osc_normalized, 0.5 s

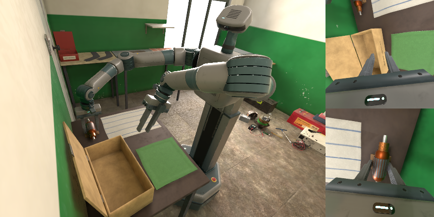R 762 -270 28, 4 0 -100, 100 -5 4, 58. L 574 42 214, 46 0 -89, -89 3 -46, 40. Base. Camera 850 526 739, -50 -65 -58, -83 55 10

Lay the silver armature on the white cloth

[0.008, -0.008, 0.140, 0.000, 0.000, 0.000, 0.73, -0.630, -0.177, -0.347, 0.019, 0.506, -0.037, 0.37, 0.000, 0.000, 0.000]
